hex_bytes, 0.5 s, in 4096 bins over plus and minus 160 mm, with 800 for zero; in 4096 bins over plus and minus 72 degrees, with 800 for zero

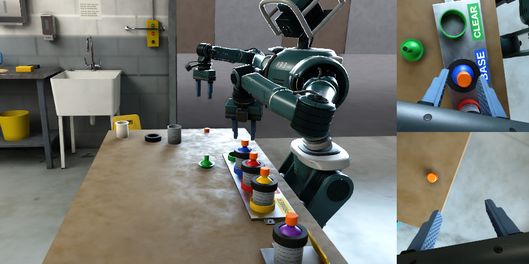R 30 334 1703, 0 100 -2, -65 1 76, 69. L 154 353 1130, 9 96 28, 96 0 -30, 45. Base. Camera 490, 0 29 96, 100 -1 0

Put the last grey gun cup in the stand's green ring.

D169448F07FA89B84B5F1AA341C8AF8087B7802528800800800
